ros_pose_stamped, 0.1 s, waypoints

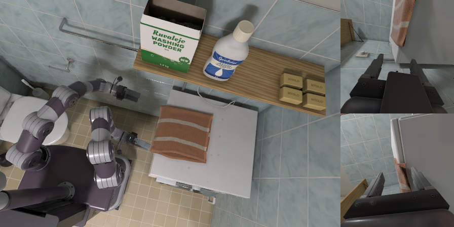R 257 -317 865, -14 -98 -12, 1 12 -99, 73. L 526 -184 898, 0 -98 -20, 1 20 -98, 75. Camera 80 -358 2062, 32 -4 -95, 22 -97 11
right_pose: {position: {x: 0.2573, y: -0.3171, z: 0.8646}, orientation: {x: -0.052, y: -0.747, z: 0.661, w: 0.048}}
right_gripper: {position: 0.0734}
left_pose: {position: {x: 0.5264, y: -0.1837, z: 0.8983}, orientation: {x: 0.005, y: 0.775, z: -0.631, w: 0.001}}
left_gripper: {position: 0.0748}

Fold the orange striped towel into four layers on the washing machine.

right_pose: {position: {x: 0.2592, y: -0.3155, z: 0.8470}, orientation: {x: -0.054, y: -0.751, z: 0.656, w: 0.044}}
right_gripper: {position: 0.0764}
left_pose: {position: {x: 0.5256, y: -0.1843, z: 0.8978}, orientation: {x: 0.005, y: 0.778, z: -0.629, w: 0.000}}
